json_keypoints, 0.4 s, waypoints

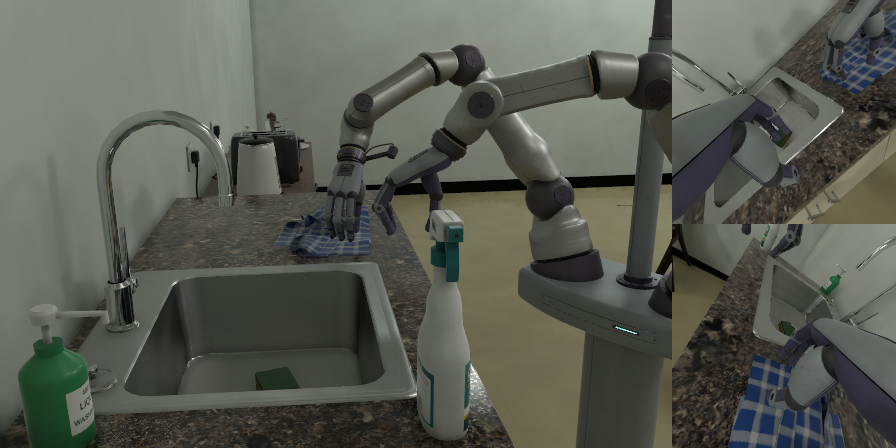R 492 -373 956, 3 3 -100, 80 59 4, 52, tips 17 17 137, 26 86 138, 5 86 138, -15 86 134. L 546 -118 1036, 0 0 -100, -72 69 0, 52, tips 17 -17 137, 26 -85 138, 6 -86 138, -15 -86 134. Camera 1336 766 1387, -55 -78 -28, -81 58 -3
{"right": {"points": [489.2, -376.1, 1075.8, 463.3, -394.2, 954.5, 521.3, -351.2, 957.2], "thumb": [16.6, 17.1, 137.2], "index": [25.6, 85.8, 138.4], "middle": [5.5, 85.9, 138.1], "ring": [-14.9, 85.9, 134.0]}, "left": {"points": [546.2, -118.3, 1156.2, 519.7, -93.7, 1036.3, 571.7, -143.2, 1036.1], "thumb": [16.6, -17.3, 136.8], "index": [25.6, -85.5, 138.1], "middle": [5.5, -85.9, 137.8], "ring": [-15.0, -86.4, 134.0]}}

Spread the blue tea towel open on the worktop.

{"right": {"points": [486.8, -373.2, 1042.1, 459.8, -392.2, 921.2, 517.7, -349.3, 923.1], "thumb": [16.6, 16.8, 137.1], "index": [25.5, 85.7, 138.4], "middle": [5.5, 86.4, 138.7], "ring": [-15.0, 85.2, 134.1]}, "left": {"points": [546.2, -118.2, 1156.3, 519.5, -93.4, 1036.4, 571.9, -143.2, 1036.2], "thumb": [16.8, -16.9, 137.0], "index": [25.5, -85.1, 138.2], "middle": [5.5, -85.4, 137.9], "ring": [-15.4, -85.8, 133.9]}}
